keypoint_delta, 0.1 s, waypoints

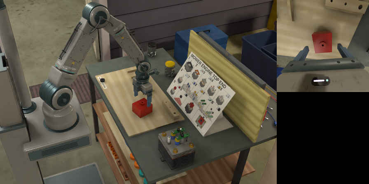R 21 1113 1338, 0 100 0, 61 0 -79, 100. Base. Camera 1926, 0 62 78, 100 0 0

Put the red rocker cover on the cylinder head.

R500519500 B500500500
